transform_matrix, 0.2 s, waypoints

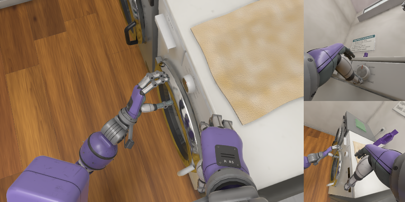R 420 -297 1151, 0 0 -100, 100 0 0, 96, tips 15 -12 123, 21 106 124, 4 106 125, -13 107 122. L 637 -215 883, 44 -90 0, -52 -25 -82, 79, tips 15 0 125, 21 -94 126, 4 -94 125, -12 -94 122. Camera 351 -209 1668, 30 4 -95, 13 -99 -1
right matrix: 0.001 1.000 0.002 0.420 1.000 -0.001 0.000 -0.297 0.000 0.002 -1.000 1.151; gripper: 0.096; thumb: 0.015 -0.012 0.123; index: 0.021 0.106 0.124; middle: 0.004 0.106 0.125; ring: -0.013 0.107 0.122
left matrix: -0.736 -0.518 0.435 0.637 -0.356 -0.251 -0.900 -0.215 0.576 -0.818 0.000 0.883; gripper: 0.079; thumb: 0.015 0.000 0.125; index: 0.021 -0.094 0.126; middle: 0.004 -0.094 0.125; ring: -0.012 -0.094 0.122

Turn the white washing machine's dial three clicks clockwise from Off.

right matrix: 0.001 1.000 0.001 0.420 1.000 -0.001 -0.001 -0.297 -0.001 0.001 -1.000 1.150
left matrix: -0.736 -0.519 0.435 0.637 -0.356 -0.251 -0.900 -0.215 0.576 -0.817 0.000 0.883; ring: -0.013 -0.095 0.122
